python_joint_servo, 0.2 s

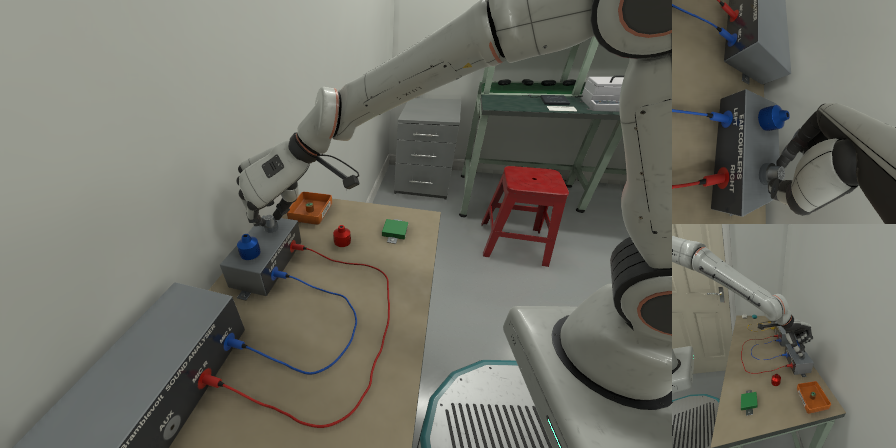R joints 29 18 100 39 33 -118, 693 -266 109, 28 -41 -87, 82 57 -1, 8, tips 21 45 176, 23 85 178, 10 64 89, -14 60 80, -31 59 72. Torso joints 391. Base. Camera 473 321 521, 9 -80 -59, -100 -6 -6
arm.servo_j([0.498, 0.312, 1.749, 0.687, 0.581, -2.063])
arm.gripper.move(0.008)
arm.move_thumb(0.021, 0.045, 0.176)
arm.move_index(0.023, 0.085, 0.178)
arm.move_middle(0.010, 0.064, 0.089)
arm.move_ring(-0.014, 0.060, 0.080)
arm.move_little(-0.031, 0.059, 0.072)
torso.move(0.391)
base.move(0.000, 0.000, 0.000)

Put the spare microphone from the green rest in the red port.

arm.servo_j([0.500, 0.319, 1.755, 0.710, 0.571, -2.084])
arm.gripper.move(0.000)
arm.move_thumb(0.022, 0.057, 0.173)
arm.move_index(0.024, 0.074, 0.175)
arm.move_middle(0.009, 0.064, 0.089)
arm.move_ring(-0.015, 0.060, 0.080)
